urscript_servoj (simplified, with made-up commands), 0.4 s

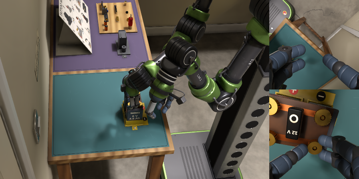R joints -44 23 67 -37 -106 -69, 484 78 128, 0 1 -100, -31 95 1, 14, tips 0 -17 144, 12 14 146, -12 13 146. L joints 15 11 139 -17 -111 -167, 441 350 412, 0 0 -100, 77 64 0, 25, tips 0 21 145, 12 -21 147, -12 -20 147. Torso joints 829. Base. Camera 677 1080 1365, -14 -65 -75, -99 14 6
right: servoj([-0.7640, 0.4039, 1.1667, -0.6432, -1.8461, -1.2116])
right: rq_move(228)
right: set_thumb([0.000, -0.017, 0.144])
right: set_index([0.012, 0.014, 0.146])
right: set_middle([-0.012, 0.013, 0.146])
left: servoj([0.2653, 0.1907, 2.4254, -0.2900, -1.9454, -2.9148])
left: rq_move(205)
left: set_thumb([0.000, 0.021, 0.145])
left: set_index([0.012, -0.021, 0.147])
left: set_middle([-0.012, -0.020, 0.147])
set_torso([0.829])
set_base([0.000, 0.000, 0.0000])

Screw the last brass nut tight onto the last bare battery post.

right: servoj([-0.7621, 0.2143, 1.4355, -0.6163, -1.3004, -2.0373])
right: rq_move(222)
right: set_thumb([0.000, -0.019, 0.144])
right: set_index([0.012, 0.015, 0.146])
right: set_middle([-0.012, 0.014, 0.146])
left: servoj([0.2653, 0.1914, 2.4238, -0.2898, -1.9449, -2.9146])
left: set_thumb([0.000, 0.021, 0.146])
left: set_index([0.012, -0.020, 0.147])
set_base([0.000, 0.000, 0.0001])
